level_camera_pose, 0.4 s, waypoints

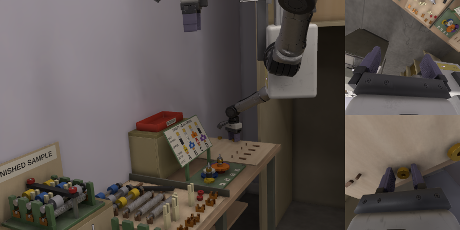R 330 737 2330, 0 100 0, -57 0 82, 40. L 59 26 1224, 0 100 0, 17 0 98, 94. Base. Camera 756, -2 23 97, 100 7 0
R582684832500600500443500582040 L515507556500600500517500598094 B500500500

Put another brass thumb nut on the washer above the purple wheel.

R582685833500600500443500582000
